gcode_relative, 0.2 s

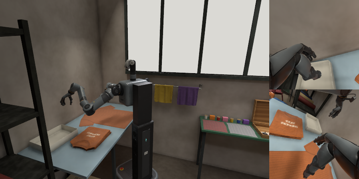R 436 171 1060, -1 0 -100, 0 100 0, 96, tips 17 -13 122, 29 106 123, 6 107 125, -18 107 121. L 456 580 1126, 0 0 -100, -58 -82 -1, 50, tips 17 -14 123, 27 -80 125, 6 -80 124, -16 -80 121. Base. Camera -1191 896 1680, 78 -57 -26, -60 -80 -1

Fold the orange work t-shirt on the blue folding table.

T2 G91 G1 X0.0 Y0.0 Z0.0 A0.0 B0.0 C0.0 S49.9
M100 (base) 0.0 0.0 -6.7
